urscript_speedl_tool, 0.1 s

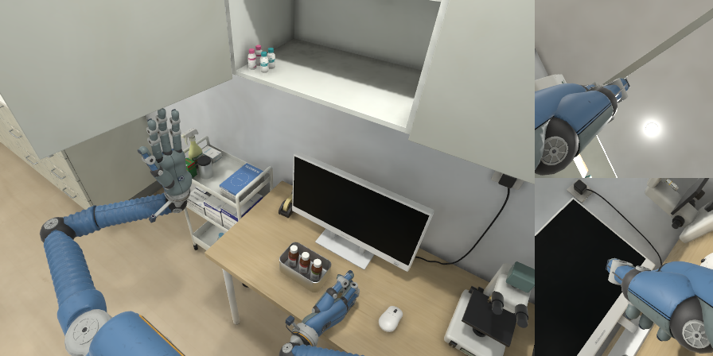R 176 1157 722, -3 10 99, 100 -2 3, 0, tips 106 152 127, 41 129 167, 9 135 177, -24 126 169. L -265 665 783, 61 -52 -60, 32 85 -41, 48, tips 92 -165 119, 47 -229 154, 5 -250 153, -31 -231 155. Camera 1268, -2 67 74, 100 3 0

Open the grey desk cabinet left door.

speedl(in_tool([0.000, 0.003, -0.004, 0.00, 0.00, 0.00]), a=5) # right
rq_move(255) # right
set_thumb([0.000, 0.000, 0.000]) # right
set_index([0.000, 0.000, 0.000]) # right
set_middle([0.000, 0.000, 0.000]) # right
set_ring([0.000, 0.000, 0.000]) # right
speedl(in_tool([-0.002, -0.013, -0.017, 0.00, 0.00, 0.00]), a=5) # left
rq_move(174) # left
set_thumb([0.000, 0.000, 0.000]) # left
set_index([0.000, 0.000, 0.000]) # left
set_middle([0.011, 0.013, 0.024]) # left
set_ring([0.000, 0.000, 0.000]) # left
